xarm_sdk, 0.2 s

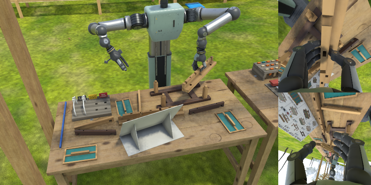R 448 -399 380, 28 50 -82, -96 7 -29, 49, tips 0 -34 145, 23 33 146, 0 33 146, -23 33 146. L 408 199 251, 0 1 -100, 74 67 1, 14, tips 0 16 144, 23 -16 146, 0 -16 146, -23 -16 146. Base. Camera 1969 -505 1251, -80 11 -59, 17 98 -6
right.set_servo_cartesian([447.8, -398.6, 380.0, -160.7, 30.1, -84.3])
right.set_gripper_position(333)
right.move_thumb(0.0, -34.4, 144.8)
right.move_index(23.0, 32.7, 146.3)
right.move_middle(0.0, 32.7, 146.3)
right.move_ring(-23.0, 32.7, 146.3)
left.set_servo_cartesian([408.5, 198.9, 250.7, 179.6, -0.1, 132.0])
left.set_gripper_position(94)
left.move_thumb(0.0, 15.8, 143.8)
left.move_index(23.0, -15.9, 146.0)
left.move_middle(0.0, -15.8, 146.0)
left.move_ring(-23.0, -15.5, 146.1)
base.move(0.0, 0.0, 0.0)

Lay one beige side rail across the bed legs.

right.set_servo_cartesian([447.8, -399.1, 380.5, -160.6, 30.1, -84.3])
right.set_gripper_position(335)
right.move_thumb(0.0, -34.8, 144.9)
right.move_index(23.0, 32.6, 146.4)
right.move_middle(0.0, 32.6, 146.4)
right.move_ring(-23.0, 32.6, 146.4)
left.set_servo_cartesian([373.2, 149.9, 266.2, 179.6, -0.2, 120.5])
left.set_gripper_position(0)
left.move_thumb(0.0, -11.2, 128.8)
left.move_index(23.0, 0.7, 139.3)
left.move_middle(0.0, -1.0, 140.6)
left.move_ring(-23.0, 0.9, 139.3)
